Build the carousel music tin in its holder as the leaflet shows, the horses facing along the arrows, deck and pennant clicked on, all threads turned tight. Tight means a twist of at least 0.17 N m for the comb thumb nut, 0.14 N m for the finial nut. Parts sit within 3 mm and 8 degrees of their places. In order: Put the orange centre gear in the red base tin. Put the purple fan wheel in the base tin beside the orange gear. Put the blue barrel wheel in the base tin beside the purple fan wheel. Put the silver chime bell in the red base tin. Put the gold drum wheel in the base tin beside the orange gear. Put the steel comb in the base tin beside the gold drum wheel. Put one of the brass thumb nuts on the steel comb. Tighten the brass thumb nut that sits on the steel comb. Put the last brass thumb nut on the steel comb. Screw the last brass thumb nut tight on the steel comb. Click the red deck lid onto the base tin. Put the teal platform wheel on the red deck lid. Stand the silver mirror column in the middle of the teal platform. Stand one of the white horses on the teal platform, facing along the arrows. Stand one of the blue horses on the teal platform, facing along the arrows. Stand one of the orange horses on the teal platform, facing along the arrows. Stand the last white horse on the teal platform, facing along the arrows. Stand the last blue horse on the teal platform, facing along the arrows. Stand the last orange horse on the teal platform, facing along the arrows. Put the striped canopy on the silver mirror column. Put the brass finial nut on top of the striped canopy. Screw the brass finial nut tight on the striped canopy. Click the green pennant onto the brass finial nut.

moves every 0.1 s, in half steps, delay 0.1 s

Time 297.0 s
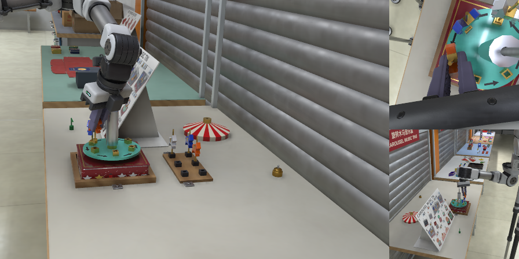C518 R448590526469591528567499574011e419511583

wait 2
R500502500
R500506500
R500514500
R500518500
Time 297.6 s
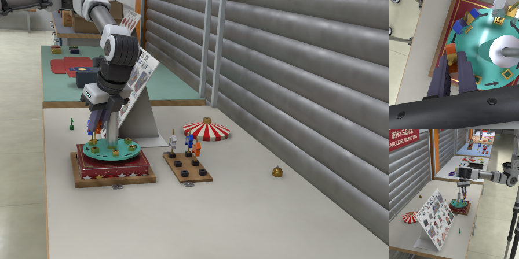C518 R447591526469591528567499574011e419511583

R500520500
R500520500
R500516500
R500512500
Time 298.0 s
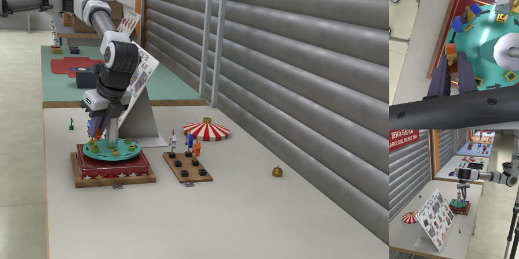C518 R447595526469591528567499574011e420513583

hold
hold
hold
R500500500500500500510
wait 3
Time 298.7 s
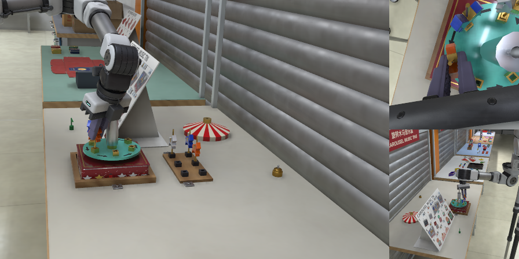C518 R447596526469591528567499574011e420514583

hold
hold
hold
hold
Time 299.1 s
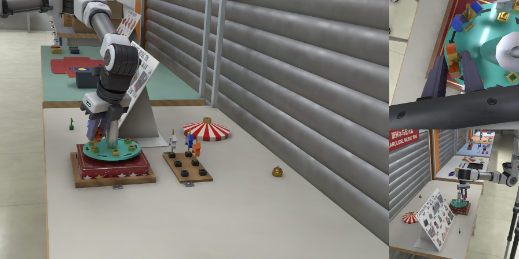C518 R447596526469591528567499574021e420514583

hold
hold
hold
hold
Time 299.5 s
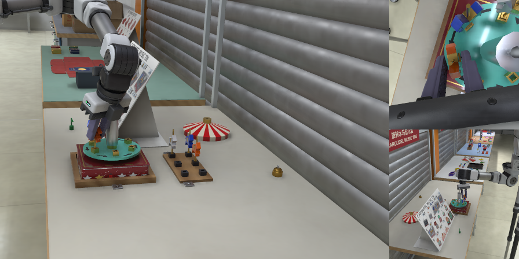C518 R447596526469591528567499574021e420514583

hold
hold
hold
hold
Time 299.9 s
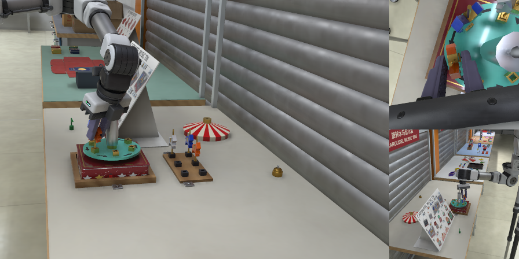C518 R447596526469591528567499574021e420514583

hold
R503492497
R506482493
R512466489
